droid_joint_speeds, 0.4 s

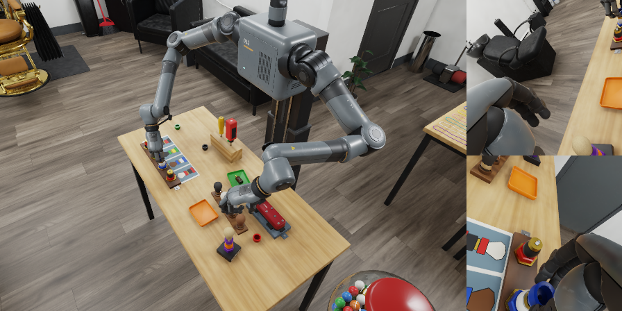R joints 42 59 -76 93 87 -30 -36, 512 -205 87, -3 -7 -100, 39 92 -8, 23, tips 16 26 123, 25 65 125, 6 66 124, -13 42 58. L joints -13 60 8 119 77 -64 -24, 468 371 288, 0 0 -100, -76 65 0, 58, tips 17 -10 124, 27 -84 125, 6 -85 125, -13 -40 66. Torso joints 836. Base. Camera 814 811 1064, -42 -59 -69, -82 57 1

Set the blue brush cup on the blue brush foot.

[-0.73, -0.11, 0.54, 0.23, -2.06, -0.15, 2.49, 0.91, 0.001, 0.004, -0.003, 0.000, -0.006, -0.003, 0.000, -0.003, -0.003, 0.000, 0.004, -0.003, -0.01, 0.00, 0.01, 0.01, 0.00, 0.00, -0.01, 0.39, 0.000, 0.000, 0.000, 0.000, 0.000, 0.000, 0.000, 0.000, 0.000, 0.000, 0.000, 0.000, 0.001, 0.000, 0.000, 0.000]
